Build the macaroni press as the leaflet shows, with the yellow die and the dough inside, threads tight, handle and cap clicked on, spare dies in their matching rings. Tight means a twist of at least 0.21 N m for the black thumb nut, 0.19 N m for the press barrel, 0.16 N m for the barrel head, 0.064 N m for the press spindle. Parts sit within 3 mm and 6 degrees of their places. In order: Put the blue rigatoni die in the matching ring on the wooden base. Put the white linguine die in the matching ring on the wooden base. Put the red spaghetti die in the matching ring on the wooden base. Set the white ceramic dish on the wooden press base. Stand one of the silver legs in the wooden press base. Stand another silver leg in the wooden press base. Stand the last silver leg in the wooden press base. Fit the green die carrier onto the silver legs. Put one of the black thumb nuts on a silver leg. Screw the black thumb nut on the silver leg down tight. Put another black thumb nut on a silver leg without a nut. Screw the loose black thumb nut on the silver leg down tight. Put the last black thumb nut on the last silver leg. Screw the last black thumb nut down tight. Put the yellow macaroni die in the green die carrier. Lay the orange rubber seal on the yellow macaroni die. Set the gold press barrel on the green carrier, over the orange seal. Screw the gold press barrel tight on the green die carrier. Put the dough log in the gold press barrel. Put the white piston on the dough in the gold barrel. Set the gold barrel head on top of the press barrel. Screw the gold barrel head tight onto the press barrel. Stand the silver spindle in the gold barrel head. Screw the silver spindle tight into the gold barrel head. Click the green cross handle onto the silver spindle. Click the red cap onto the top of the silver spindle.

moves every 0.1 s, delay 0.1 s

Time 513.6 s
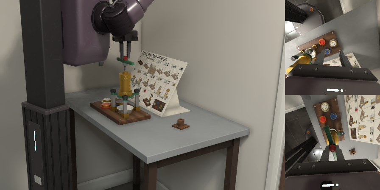C516 R479582680500600501593500538021e526486627 L447598719500600499494501600048e379503733

hold
hold
R500497498
R500499498
Re498497500
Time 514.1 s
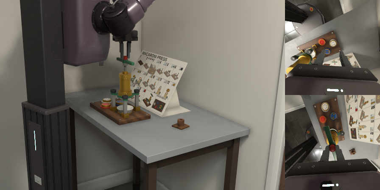C516 R479582680500600500593500538021e526486627 L447598719500600499494501600048e379503732

hold
hold
hold
R500499498500500500511
hold
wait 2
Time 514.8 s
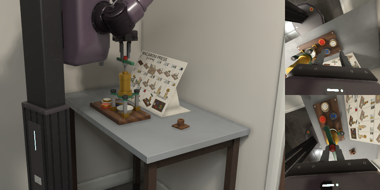C516 R479582680500600501593499538021e526485626 L447598719500600499494501600048e379503733

hold
hold
hold
hold
R500488498
R501477497
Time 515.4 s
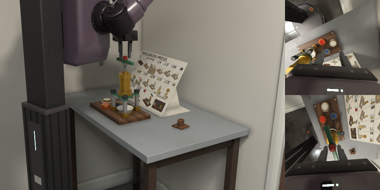C516 R479581679500600500593500538032e526485626 L447598719500600499494501600048e379503733

R505471489
R511473479
R518482468
R523494461e518501459
R524503458e518505458
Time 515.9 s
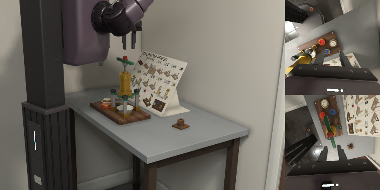C516 R485569669500600501593499538032e530481614 L447598719500600499494501600048e379503733

R522507460e517510461
R518508467e514511468
R513507476e509509477
R506504488
R501501496
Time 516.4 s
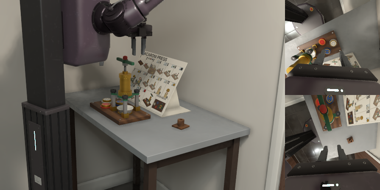C516 R496573652500600501593500538032e538485594 L447598719500600499494501600048e379503733

hold
hold
hold
hold
hold
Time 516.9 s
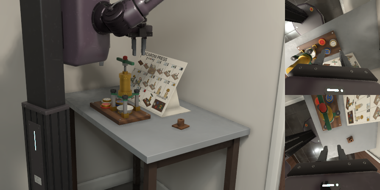C516 R496573652500600500593500538032e538485593 L447598719500600499494501600048e379503733

hold
hold
hold
hold
hold
